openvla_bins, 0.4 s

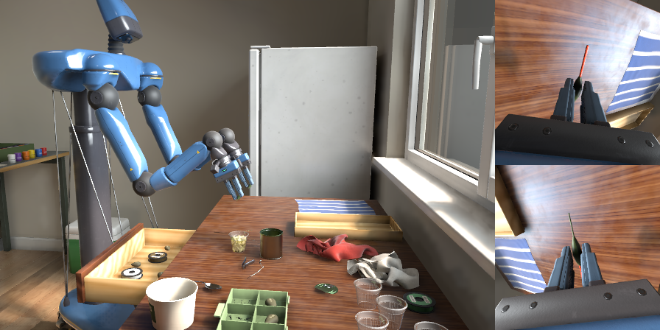R -37 113 1533, 42 90 10, -90 39 18, 16. L 5 79 1754, 44 90 1, 88 -43 -19, 15. Base. Camera 1215, 0 -99 -17

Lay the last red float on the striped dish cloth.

128 128 128 128 128 128 38 128 128 128 128 128 128 35 180 128 128
